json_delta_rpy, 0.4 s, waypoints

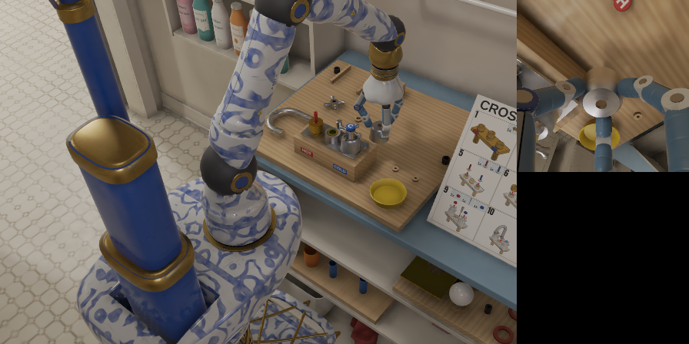R 466 -95 855, -1 1 -100, 23 -97 -1, 38, tips 0 -28 146, 22 12 146, -24 15 146. Base. Camera -485 -652 1799, 49 52 -70, 65 -76 -10

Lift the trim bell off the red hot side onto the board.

{"arm": {"position": {"x": 9.5, "y": -18.2, "z": -60.7}, "rotation": {"roll": -0.4, "pitch": -0.6, "yaw": 0.0}, "grip": 0.16, "thumb": {"thumb_x": 0.0, "thumb_y": 13.1, "thumb_z": -4.9}, "index": {"index_x": -14.1, "index_y": -8.1, "index_z": -6.6}, "middle": {"middle_x": 14.3, "middle_y": -13.2, "middle_z": -7.0}}}
